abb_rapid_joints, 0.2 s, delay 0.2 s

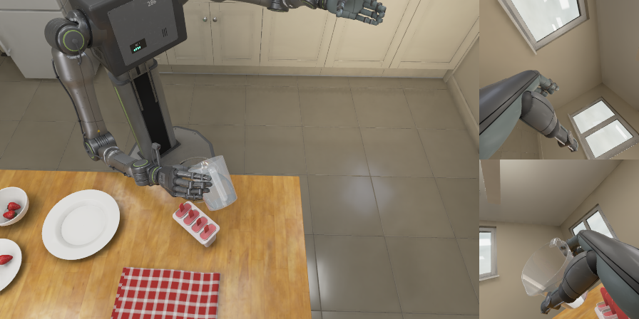R joints 13 14 103 89 -14 -22, 714 -207 230, 67 74 -11, 56 -39 73, 114, tips 17 -15 146, 24 124 148, 4 116 150, -15 116 144, -33 116 126. L joints 27 63 111 22 -33 136, 734 456 523, 73 -67 17, -67 -74 -7, 114, tips 18 13 147, 25 -124 148, 5 -124 149, -15 -125 145, -33 -123 122. Torso joints 826. Camera 1194 -516 1138, -41 39 -82, 69 73 0
T_ROB_R: MoveAbsJ [13.3,14.1,103.3,89.0,-14.0,-21.8], vmax, fine, tool0;
T_ROB_R: g_MoveTo 114.2;
T_ROB_R: Set_thumb [16.5,-15.5,145.5];
T_ROB_R: Set_index [24.5,123.8,148.4];
T_ROB_R: Set_middle [4.4,116.1,149.6];
T_ROB_R: Set_ring [-14.6,115.8,144.4];
T_ROB_R: Set_little [-33.4,115.9,126.1];
T_ROB_L: MoveAbsJ [26.6,62.6,111.0,22.4,-32.6,135.8], vmax, fine, tool0;
T_ROB_L: g_MoveTo 114.2;
T_ROB_L: Set_thumb [17.9,12.6,147.0];
T_ROB_L: Set_index [25.1,-124.1,148.4];
T_ROB_L: Set_middle [4.7,-124.5,149.1];
T_ROB_L: Set_ring [-14.9,-125.3,144.7];
T_ROB_L: Set_little [-33.4,-123.0,122.4];
Set_torso [826.1];

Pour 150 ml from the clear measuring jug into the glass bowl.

T_ROB_R: MoveAbsJ [13.5,13.8,103.2,89.6,-13.9,-22.6], vmax, fine, tool0;
T_ROB_R: g_MoveTo 102.4;
T_ROB_R: Set_thumb [17.3,29.9,147.6];
T_ROB_R: Set_index [24.1,91.9,153.4];
T_ROB_R: Set_middle [5.3,97.9,149.4];
T_ROB_R: Set_ring [-14.6,116.0,144.4];
T_ROB_R: Set_little [-33.4,116.6,125.9];
T_ROB_L: MoveAbsJ [26.5,62.7,111.1,22.4,-32.6,135.9], vmax, fine, tool0;
